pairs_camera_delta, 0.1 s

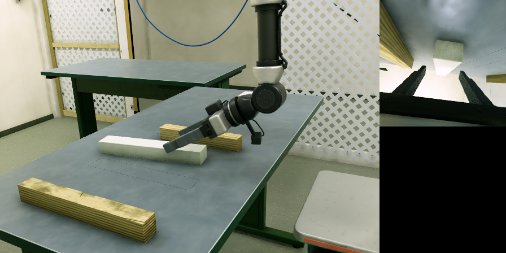R -34 36 962, -80 38 47, -36 32 -88, 91. Camera 1138, -4 -94 -32

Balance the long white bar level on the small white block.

position x=+0 y=+29 z=+8 rotation rx=+0.0 ry=-0.3 rz=-0.2
